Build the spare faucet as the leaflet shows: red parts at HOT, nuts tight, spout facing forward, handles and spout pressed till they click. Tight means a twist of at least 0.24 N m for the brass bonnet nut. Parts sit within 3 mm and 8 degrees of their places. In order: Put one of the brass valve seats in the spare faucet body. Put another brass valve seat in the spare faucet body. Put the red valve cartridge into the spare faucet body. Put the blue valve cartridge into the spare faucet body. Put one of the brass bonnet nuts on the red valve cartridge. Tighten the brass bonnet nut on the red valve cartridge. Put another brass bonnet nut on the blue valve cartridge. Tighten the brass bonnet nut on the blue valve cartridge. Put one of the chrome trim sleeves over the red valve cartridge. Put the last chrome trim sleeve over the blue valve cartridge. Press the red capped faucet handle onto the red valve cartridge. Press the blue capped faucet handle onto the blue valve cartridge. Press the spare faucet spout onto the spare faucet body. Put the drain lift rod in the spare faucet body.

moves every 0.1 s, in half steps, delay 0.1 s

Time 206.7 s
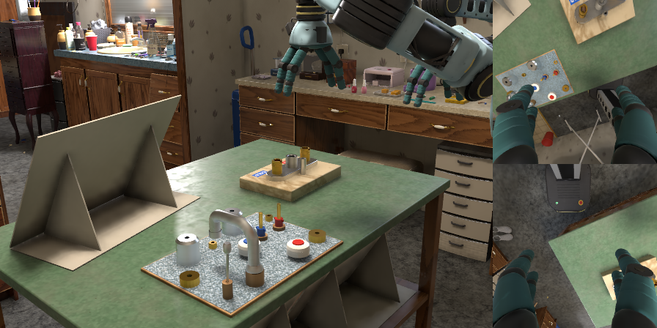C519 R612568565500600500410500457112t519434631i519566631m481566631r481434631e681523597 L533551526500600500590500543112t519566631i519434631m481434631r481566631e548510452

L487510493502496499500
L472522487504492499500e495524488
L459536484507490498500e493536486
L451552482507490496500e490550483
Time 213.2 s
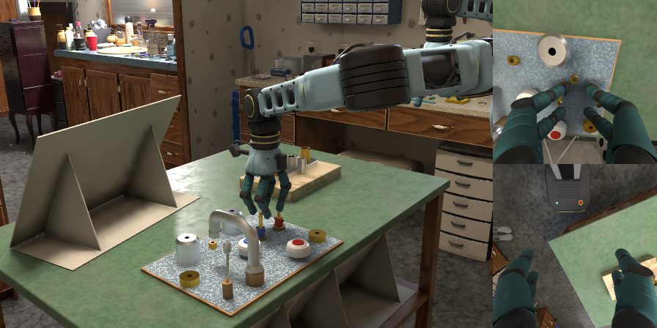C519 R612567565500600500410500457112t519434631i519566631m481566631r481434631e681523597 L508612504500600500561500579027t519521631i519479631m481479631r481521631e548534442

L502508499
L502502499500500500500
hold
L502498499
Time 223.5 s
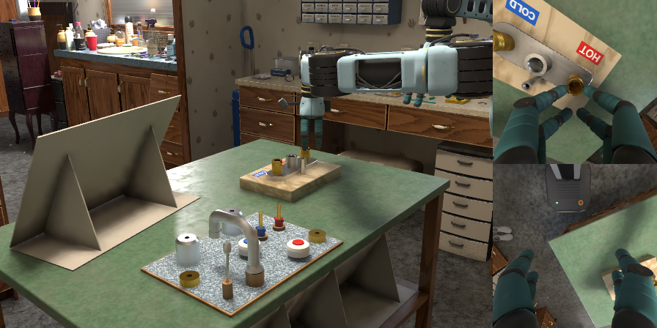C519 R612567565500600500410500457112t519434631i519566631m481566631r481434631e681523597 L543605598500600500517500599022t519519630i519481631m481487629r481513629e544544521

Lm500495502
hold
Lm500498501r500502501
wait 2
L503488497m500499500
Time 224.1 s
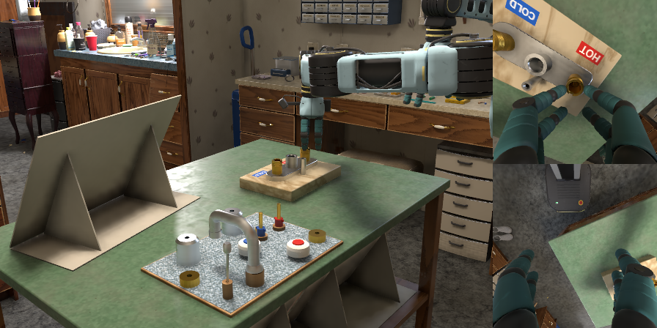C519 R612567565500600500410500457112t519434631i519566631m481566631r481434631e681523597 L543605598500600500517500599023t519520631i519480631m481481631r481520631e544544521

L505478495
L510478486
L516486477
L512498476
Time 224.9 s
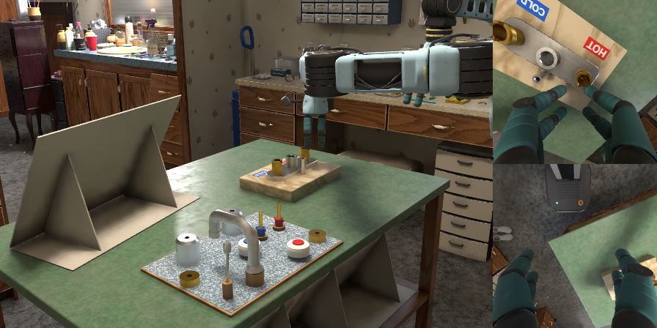C519 R612567565500600500410500457112t519434631i519566631m481566631r481434631e681523597 L544603594500600500517500599023t519520631i519480631m481480631r481520631e542544517

L493498494
L494498492
L496498493
L496496493
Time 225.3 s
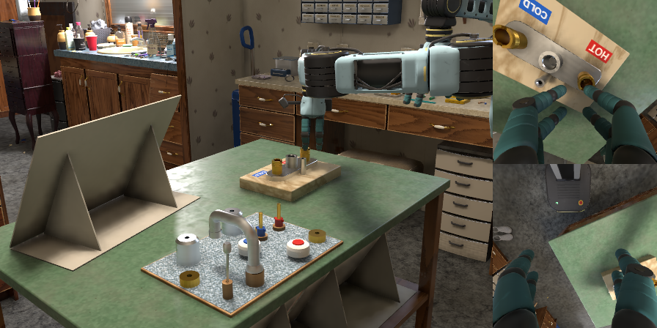C519 R612567565500600500410500457112t519434631i519566631m481566631r481434631e681523597 L543603593500600500517500599023t519520631i519480631m481480631r481520631e541544516

L497492497
L500490506
L506488516
L510490525
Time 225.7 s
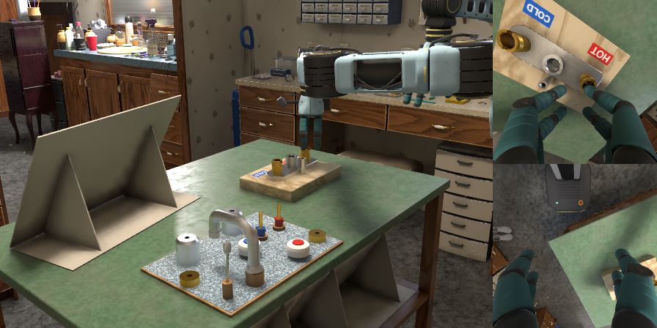C519 R612567565500600500410500457112t519434631i519566631m481566631r481434631e681523597 L541602593501600500517500599023t519520631i519480631m481480631r481520631e541543516

L509494529
L509498521
L506498510
L504498501
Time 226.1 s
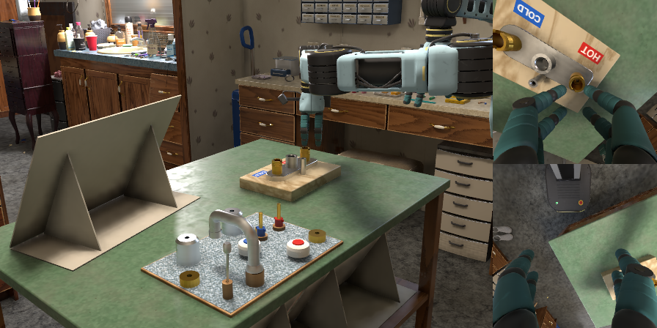C519 R612567565500600500410500457112t519434631i519566631m481566631r481434631e681523597 L543602597501600500517500599023t519520631i519480631m481480631r481520631e544543521

hold
hold
L495482486500506502500
L485466469500516502500
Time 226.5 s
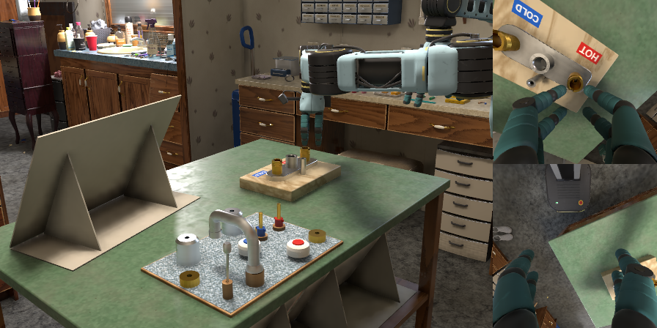C519 R612567565500600500410500457112t519434631i519566631m481566631r481434631e681523597 L543601598500600500517500599023t519520631i519480631m481480631r481520631e544543520

L464462436500530500500
L447474405500544500500t500506500i500494500m500494500r500506500
L434490383498554500500t500512500i500488500m500488500r500512500
L428500375498560500500
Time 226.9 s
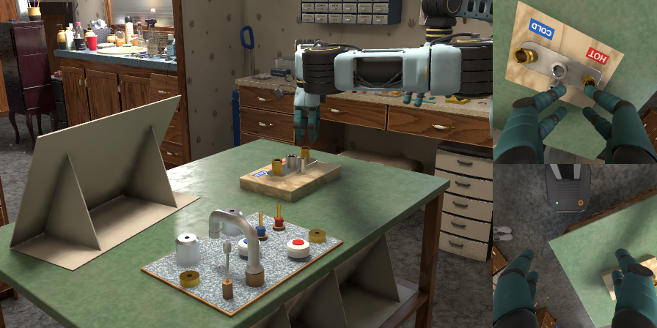C519 R612568565500600500410500457112t519434631i519566631m481566631r481434631e681523597 L537596589500600500532500595026t519521631i519479631m481479631r481521631e539541511

L426508373498562500500t500506500m500493500
L427510371498562500500
L427512371496560499500
L427512371498560500500
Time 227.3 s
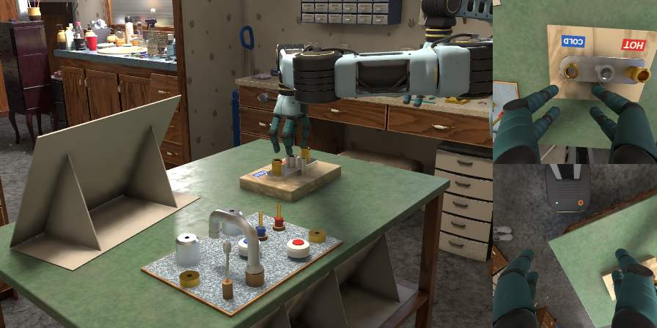C519 R612567565500600500410500457112t519434631i519566631m481566631r481434631e681523597 L524597567499600501564500577046t519531631i519469631m481469631r481531631e534541490

L427512371498560500500
L427512371498562500500
L427510371498562500500
L427510371498560500500
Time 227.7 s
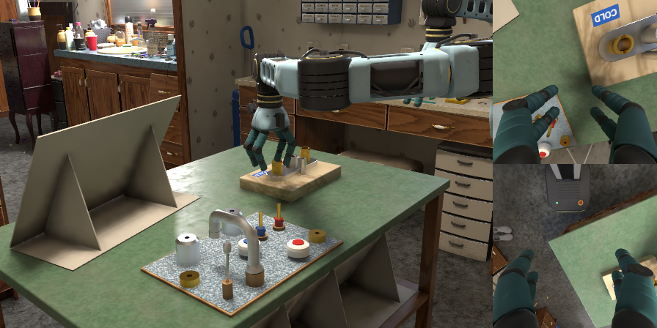C519 R612567565500600500410500457112t519434631i519566631m481566631r481434631e681523597 L511600544500600500588500548047t519531631i519469631m481469631r481532631e535540471

L428510373498560500500
L429514377498558500500
L438520392498552500500
L450526409500544500500
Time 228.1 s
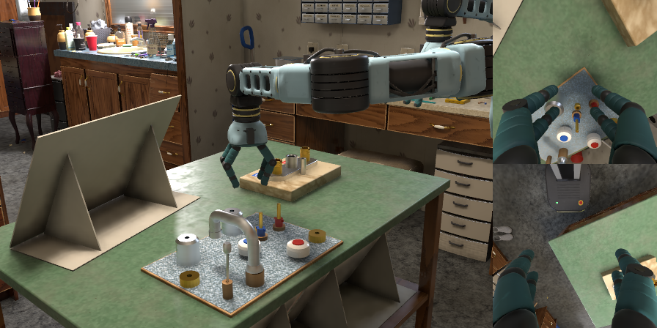C519 R612567565500600500410500457112t519434631i519566631m481566631r481434631e681523597 L497602522500600500599500513047t519531631i519468631m481469631r481532631e539538457

L468528438500530502500
L484526465500516502500
L495518486
hold
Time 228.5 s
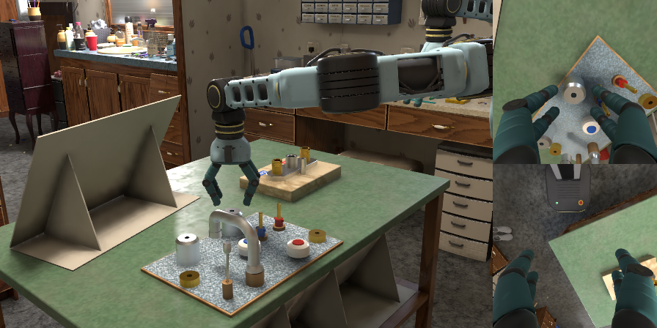C519 R612567565500600500410500457112t519434631i519566631m481566631r481434631e681523597 L490607509500600500600500492047t519531631i519468631m481469631r481532631e541537453

hold
L502498499
L502498499
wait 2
L502518499500502500500
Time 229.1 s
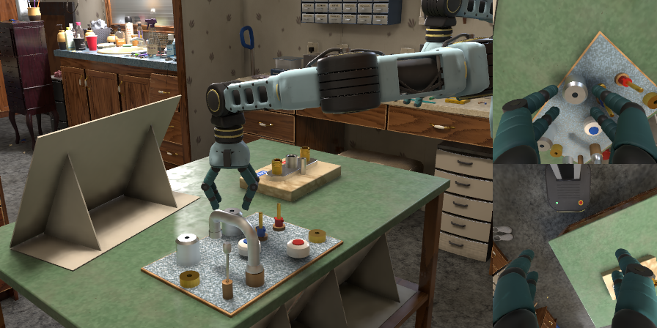C519 R612567565500600500410500457112t519434631i519566631m481566631r481434631e681523597 L490608508500600500600500492047t519531631i519468631m481469631r481532631e541537453

L504534499
L504542499
L502536499t500494500i500506500m500506500r500494500
L502524499t500488500i500512500m500512500r500488500
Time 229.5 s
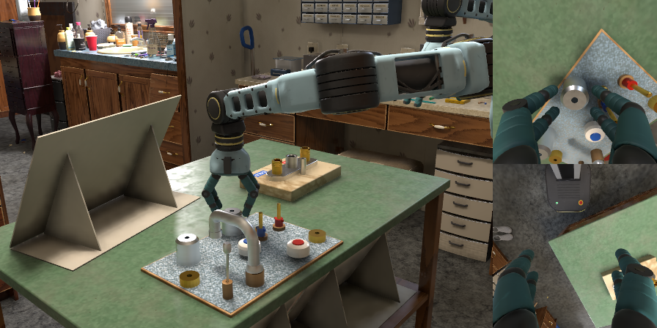C519 R612567565500600500410500457112t519434631i519566631m481566631r481434631e681523597 L490613509500600500600500491047t519531631i519468631m481469631r481532631e540538454

L502512499t500491500i500509500m500509500r500491500
Lt500496499i500507499m500507499r500493499
Lt500492497i500512496m500513496r500488496
Lt500487495i500519493m500520493r500482493
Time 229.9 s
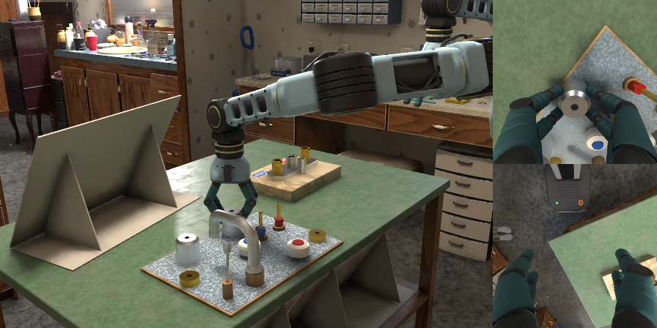C519 R612567565500600500410500457112t519434631i519566631m481566631r481434631e681523597 L490617508500600500600500491030t519523631i519477631m481477631r481523631e540538455

Lt500492497i500513496m500513496r500488496
hold
L502496499t500493498
L498492493
L492488484
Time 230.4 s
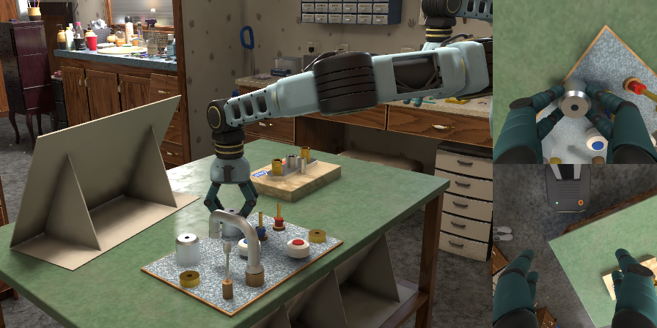C519 R612567565500600500410500457112t519434631i519566631m481566631r481434631e681523597 L490617508500600500600500491028t519522630i519478630m481478631r481522630e540538455

L480488472
L474492465
L479500470
L486506480t500494499i500509498m500509498r500492498
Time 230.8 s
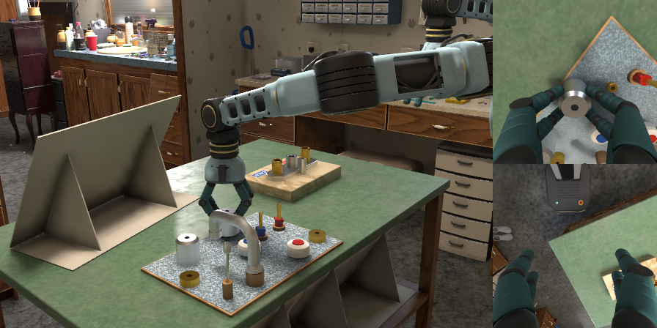C519 R612567565500600500410500457112t519434631i519566631m481566631r481434631e681523597 L486615504500600500600500491028t519522630i519478630m481478631r481522630e540538454

L494506490t500498499i500503499m500503499r500497499
L499504496t500501500i500499500m500499500r500501500
Lt500503500i500497500m500497500r500503500
Lt500505500i500495500m500495500r500505500
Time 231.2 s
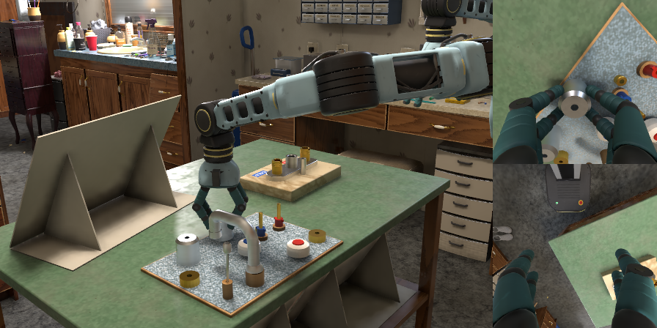C519 R612567565500600500410500457112t519434631i519566631m481566631r481434631e681523597 L484617502500600500600500491030t519523630i519477631m481477631r481523631e540538455

Lt500508500i500492500m500492500r500508500
Li500494500
Lt500504501m500496500
L502494499
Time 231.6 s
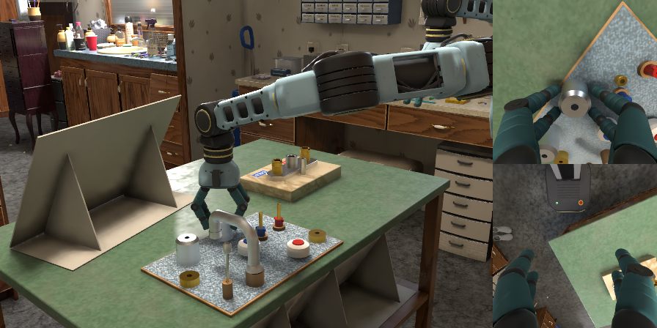C519 R612567565500600500410500457112t519434631i519566631m481566631r481434631e681523597 L484617502500600500600500491044t519530630i519470631m481470631r481529631e540538455

L504470499
L508444502
L525428508500498500500
Re498498500 L547432518t499495500i500505501m500505500r500495501e514496475
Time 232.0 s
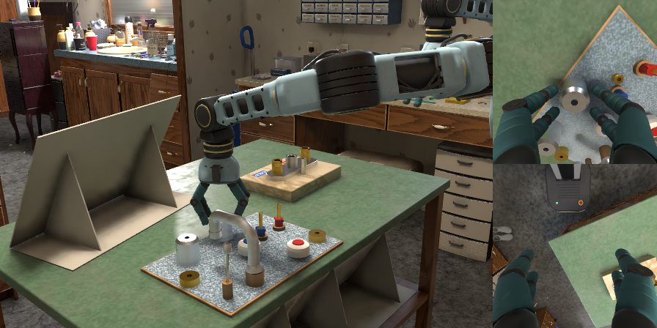C519 R612568565500600500410500457112t519434631i519566631m481566631r481434631e681523597 L485613502500600500600500491047t519532631i519469631m481469631r481531631e541537453

L579462532500496500500i500510501r500490501
L601498543500496500500t500495500i500505500m500505500r500496500
L593540540500496498500t500495500i500506500m500505500r500495500
L571564530t500495500m500505500r500497500
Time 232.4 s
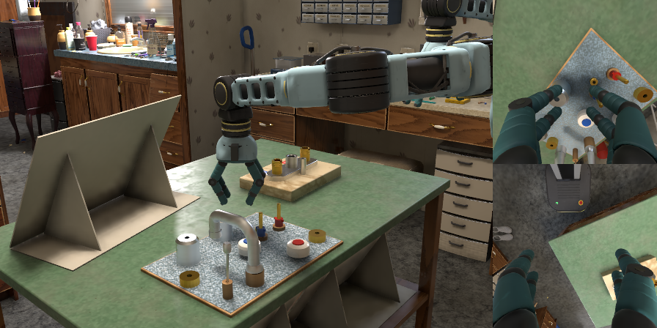C519 R612567565500600500410500457112t519434631i519566631m481566631r481434631e681523597 L496605507499600500600501493036t518527631i519475631m481473631r481525631e544536448

L541566516500498498500t500498500m500502500r500497500
L519552507t500494499i500509498m500508498r500491498
L508532500t500497499i500504499m500503499r500497499
Lt500499500i500499500m500501500r500501500
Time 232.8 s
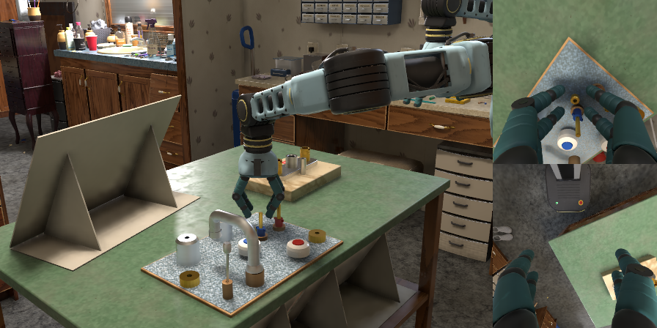C519 R612568565500600500410500457112t519434631i519566631m481566631r481434631e681523597 L505616511500600499600500494026t519522631i519480631m481478631r481521631e543536449

L504504499r500503501
hold
Lt500501500
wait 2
L502510499
